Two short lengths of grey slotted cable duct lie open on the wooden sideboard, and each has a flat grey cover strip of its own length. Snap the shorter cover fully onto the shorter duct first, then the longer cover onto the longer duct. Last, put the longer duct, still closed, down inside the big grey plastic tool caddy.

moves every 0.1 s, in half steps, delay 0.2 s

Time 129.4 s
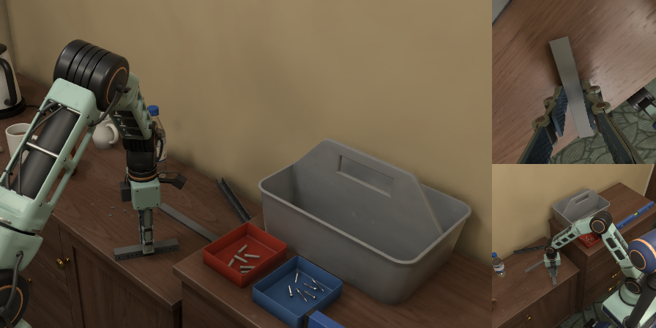C530 R451720534500600501531501405023e445591469

R500500500
hold
hold
R500496500500502500495
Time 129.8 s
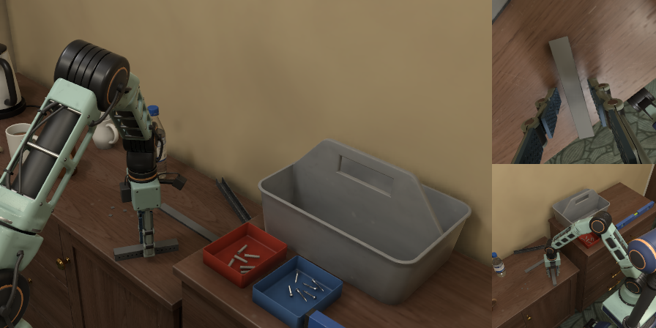C530 R451721533500600500531500405043e445591469

R505482503500510500500
R512468510500520500500
R527460524500530500500
R543460535498540500500
R559466548500548500500
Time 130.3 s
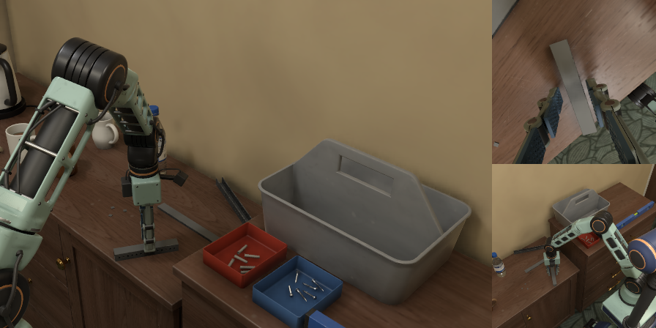C530 R452717534500600501523501403038e445590468

R569474555502550502500
R571480556504550501500
R571486558504550501500
R574490560509550503500
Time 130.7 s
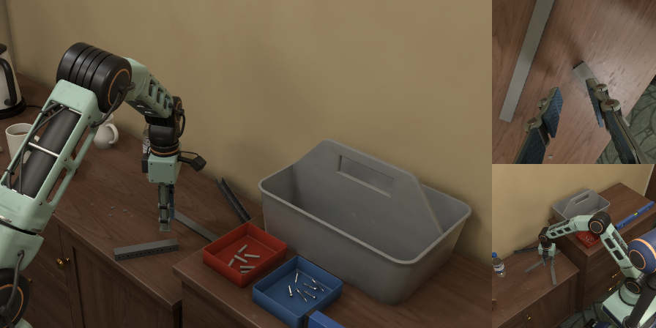C530 R464709544499600501489501401038e446594471

R574494560511548502500
R573496558510548500500
R572502560510548498500
R572506560512550498500
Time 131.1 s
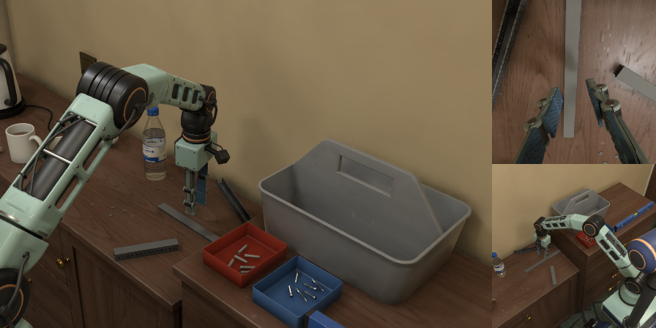C530 R480706557498600506452504412038e452604477

R569508559512550498500
R562512552509548496500
R552516543509544494500
R536516530508536497500
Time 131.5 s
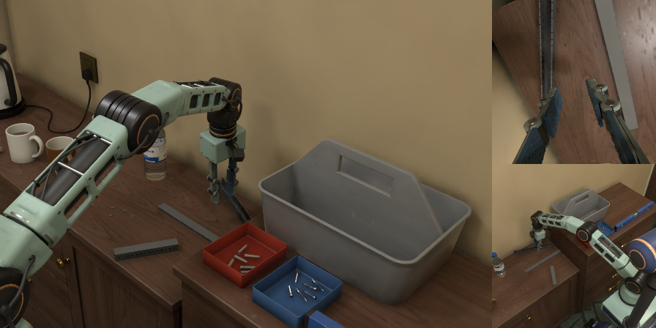C530 R496707570502599513423510437038e455621485

R522516518504528497500
R510512510502516498500
hold
hold
